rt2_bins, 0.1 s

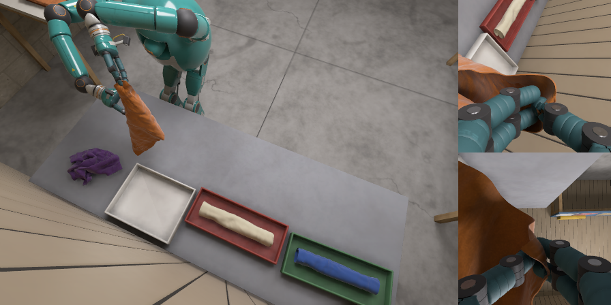R 546 161 230, -8 96 -28, -100 -9 -2, 0, tips 0 -8 147, 12 5 149, -12 5 148. L 588 225 479, 55 64 -54, 47 30 83, 0, tips 0 6 146, 12 -3 147, -12 -3 148. Base. Camera 940 769 1116, -39 -15 -91, -42 91 2

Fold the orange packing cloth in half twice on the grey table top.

0 128 128 128 128 128 128 255 128 132 126 128 125 126 128 125 126 128 128 128 128 128 128 255 128 128 128 128 128 128 128 128 128 128 128 128
